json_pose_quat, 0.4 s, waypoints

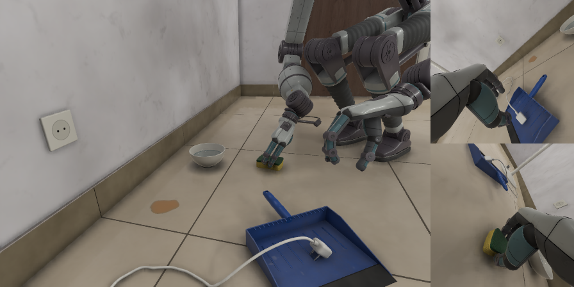R 484 -59 31, 29 -25 -92, 83 55 11, 43, tips 22 26 153, 30 89 155, 6 90 154. L 576 335 215, 41 11 -91, -85 40 -33, 54, tips 21 -21 153, 30 -95 154, 5 -95 155. Camera 1078 703 486, -39 -85 -37, -90 44 -6
{"right": {"position": [0.484, -0.059, 0.031], "rotation": [0.190, 0.473, 0.860, -0.039], "gripper": 0.043, "thumb": [0.022, 0.026, 0.153], "index": [0.030, 0.089, 0.155], "middle": [0.006, 0.090, 0.154]}, "left": {"position": [0.576, 0.335, 0.215], "rotation": [0.205, -0.542, 0.812, -0.068], "gripper": 0.054, "thumb": [0.021, -0.021, 0.153], "index": [0.030, -0.095, 0.154], "middle": [0.005, -0.095, 0.155]}}

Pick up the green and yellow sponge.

{"right": {"position": [0.510, -0.058, 0.060], "gripper": 0.026, "thumb": [0.022, 0.032, 0.153], "index": [0.030, 0.084, 0.154], "middle": [0.006, 0.085, 0.153]}, "left": {"gripper": 0.055, "thumb": [0.022, -0.020, 0.153]}}
